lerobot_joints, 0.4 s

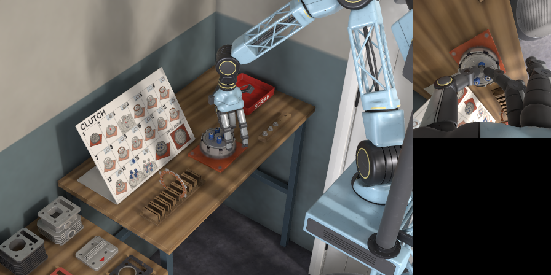R joints 41 35 54 116 -38 48 -117, 633 14 116, 0 0 -100, -88 47 0, 7, tips 0 -17 175, 30 99 174, 0 13 178, -30 95 176. Torso joints 487. Base. Camera -359 1367 1486, 48 -60 -65, -78 -63 1
{"j1.pos": 41.1, "j2.pos": 35.0, "j3.pos": 54.0, "j4.pos": 115.9, "j5.pos": -38.1, "j6.pos": 48.4, "j7.pos": -116.9, "grip.pos": 5, "thumb_x.pos": 0.0, "thumb_y.pos": -16.8, "thumb_z.pos": 174.9, "index_x.pos": 30.3, "index_y.pos": 99.5, "index_z.pos": 174.5, "middle_x.pos": 0.0, "middle_y.pos": 13.4, "middle_z.pos": 177.9, "ring_x.pos": -30.3, "ring_y.pos": 94.8, "ring_z.pos": 176.5, "t1.pos": 487.4, "forward.pos": 0.0, "left.pos": 0.0, "turn_left.pos": 0.0}

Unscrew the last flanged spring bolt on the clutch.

{"j1.pos": 35.9, "j2.pos": 31.3, "j3.pos": 46.6, "j4.pos": 115.7, "j5.pos": -31.4, "j6.pos": 45.9, "j7.pos": -91.9, "grip.pos": 7, "thumb_x.pos": 0.0, "thumb_y.pos": -18.8, "thumb_z.pos": 174.9, "index_x.pos": 30.3, "index_y.pos": 100.7, "index_z.pos": 174.6, "middle_x.pos": 0.0, "middle_y.pos": 14.7, "middle_z.pos": 177.8, "ring_x.pos": -30.3, "ring_y.pos": 94.7, "ring_z.pos": 176.6, "t1.pos": 487.5, "forward.pos": 0.0, "left.pos": 0.0, "turn_left.pos": 0.0}
